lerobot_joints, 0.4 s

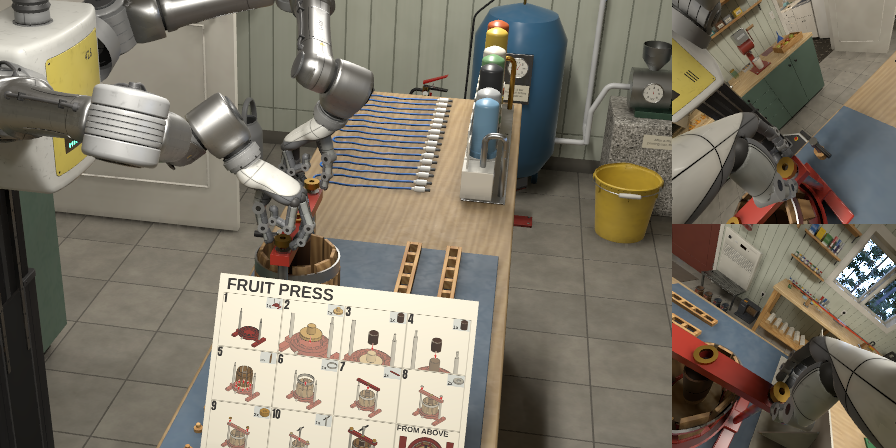R joints 93 59 -103 142 43 -78 116, 536 -123 294, 0 0 -100, 100 -6 0, 30, tips 15 28 134, 26 74 135, 6 74 136, -11 45 65. L joints 97 44 -91 104 125 -91 -119, 538 121 292, 14 3 -99, 96 -24 13, 31, tips 15 -27 134, 26 -74 135, 7 -75 135, -11 -44 66. Torso joints 904. Base. Camera 898 -1660 1110, -15 88 -45, 98 18 2
{"right_j1.pos": 92.6, "right_j2.pos": 59.4, "right_j3.pos": -102.6, "right_j4.pos": 141.5, "right_j5.pos": 42.9, "right_j6.pos": -78.2, "right_j7.pos": 115.9, "right_grip.pos": 29, "right_thumb_x.pos": 14.9, "right_thumb_y.pos": 28.0, "right_thumb_z.pos": 133.7, "right_index_x.pos": 25.9, "right_index_y.pos": 74.3, "right_index_z.pos": 135.0, "right_middle_x.pos": 6.5, "right_middle_y.pos": 73.9, "right_middle_z.pos": 135.6, "right_ring_x.pos": -10.7, "right_ring_y.pos": 44.8, "right_ring_z.pos": 64.6, "left_j1.pos": 97.2, "left_j2.pos": 44.0, "left_j3.pos": -90.8, "left_j4.pos": 104.0, "left_j5.pos": 125.4, "left_j6.pos": -91.0, "left_j7.pos": -119.1, "left_grip.pos": 30, "left_thumb_x.pos": 14.7, "left_thumb_y.pos": -27.2, "left_thumb_z.pos": 133.9, "left_index_x.pos": 25.7, "left_index_y.pos": -73.8, "left_index_z.pos": 135.3, "left_middle_x.pos": 6.7, "left_middle_y.pos": -74.6, "left_middle_z.pos": 135.0, "left_ring_x.pos": -10.8, "left_ring_y.pos": -44.0, "left_ring_z.pos": 65.7, "t1.pos": 904.2, "forward.pos": 0.0, "left.pos": 0.0, "turn_left.pos": 0.0}

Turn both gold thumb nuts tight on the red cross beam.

{"right_j1.pos": 94.9, "right_j2.pos": 69.9, "right_j3.pos": -109.1, "right_j4.pos": 136.4, "right_j5.pos": 43.3, "right_j6.pos": -37.2, "right_j7.pos": 66.5, "right_grip.pos": 29, "right_thumb_x.pos": 15.3, "right_thumb_y.pos": 27.8, "right_thumb_z.pos": 133.8, "right_index_x.pos": 25.9, "right_index_y.pos": 74.6, "right_index_z.pos": 134.9, "right_middle_x.pos": 6.5, "right_middle_y.pos": 74.4, "right_middle_z.pos": 135.6, "right_ring_x.pos": -10.7, "right_ring_y.pos": 43.8, "right_ring_z.pos": 71.0, "left_j1.pos": 95.5, "left_j2.pos": 55.1, "left_j3.pos": -91.3, "left_j4.pos": 108.1, "left_j5.pos": 131.6, "left_j6.pos": -67.5, "left_j7.pos": -88.1, "left_grip.pos": 30, "left_thumb_x.pos": 15.2, "left_thumb_y.pos": -27.3, "left_thumb_z.pos": 134.0, "left_index_x.pos": 25.7, "left_index_y.pos": -73.9, "left_index_z.pos": 135.3, "left_middle_x.pos": 6.7, "left_middle_y.pos": -74.0, "left_middle_z.pos": 135.4, "left_ring_x.pos": -10.8, "left_ring_y.pos": -43.6, "left_ring_z.pos": 70.6, "t1.pos": 904.0, "forward.pos": 0.0, "left.pos": 0.0, "turn_left.pos": 0.0}
